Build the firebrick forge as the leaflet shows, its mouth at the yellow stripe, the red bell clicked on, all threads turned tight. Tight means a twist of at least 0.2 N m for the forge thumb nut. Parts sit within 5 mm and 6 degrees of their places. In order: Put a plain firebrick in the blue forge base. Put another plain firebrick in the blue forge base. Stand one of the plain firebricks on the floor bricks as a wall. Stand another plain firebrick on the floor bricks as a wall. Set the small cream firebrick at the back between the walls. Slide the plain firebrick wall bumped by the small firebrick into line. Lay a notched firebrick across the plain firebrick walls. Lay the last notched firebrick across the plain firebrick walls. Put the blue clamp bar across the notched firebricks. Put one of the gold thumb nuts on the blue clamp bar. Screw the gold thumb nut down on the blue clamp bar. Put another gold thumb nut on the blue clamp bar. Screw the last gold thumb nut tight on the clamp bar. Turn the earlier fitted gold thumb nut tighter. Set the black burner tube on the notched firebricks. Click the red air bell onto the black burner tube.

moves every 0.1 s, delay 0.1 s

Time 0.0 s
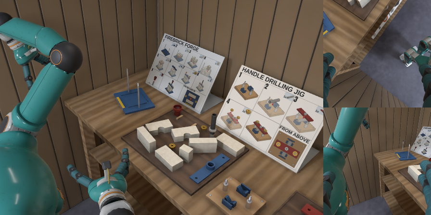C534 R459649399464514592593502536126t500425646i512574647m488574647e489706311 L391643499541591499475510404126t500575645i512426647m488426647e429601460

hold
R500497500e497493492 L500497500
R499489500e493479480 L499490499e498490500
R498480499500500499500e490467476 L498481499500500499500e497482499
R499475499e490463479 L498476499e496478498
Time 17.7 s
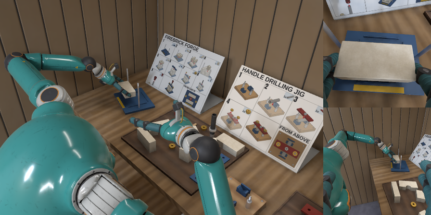C534 R497635436449514585585501552126t500425646i512574647m488574647e537683339 L452708584562573528542500409108t500561647i512437648m488436648e353642535

L508513503e514490510
L505505502
L502501500
hold
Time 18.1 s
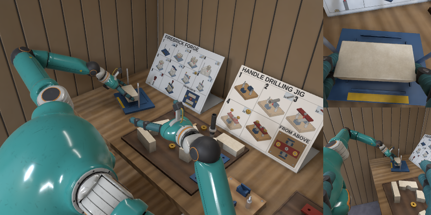C534 R497635436448514585585501552126t500425646i512574647m488574647e536683339 L454711585562573529542500409108t500561647i512437648m488436648e357639538

hold
L506499499500501499500
L513500499499502498500
L519501503
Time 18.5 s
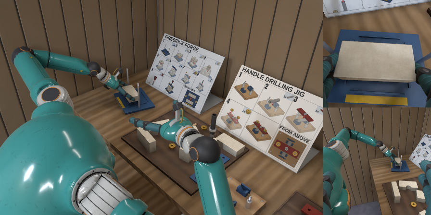C534 R497635436448514585585501552126t500425646i512574647m488574647e536683339 L457711585563573527541499409108t500561647i512437648m488436648e359639539

L521501507
L519502507
L513504506
L507506503
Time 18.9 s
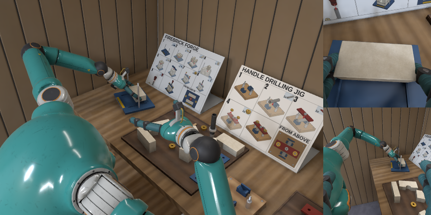C534 R497635436448514585585501552126t500425646i512574647m488574647e536683339 L465713588563573527540499409108t500561647i512437648m488436648e367636544

L503507501
L500508501
L500507500t500475501i500520502m500521502
L500504500t500492501i500507501m500507501
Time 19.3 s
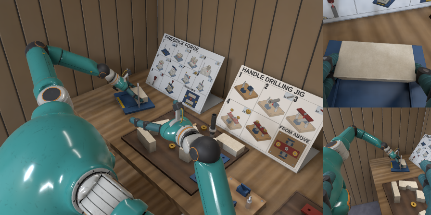C534 R497635436448514585585501552126t500425646i512574647m488574647e536683339 L465716588563573527540498409108t500561647i512436648m488436648e370636545

L500501500t500501500i500499500m500499500
Lt500502500i500498500m500498500
Lm500498501
hold
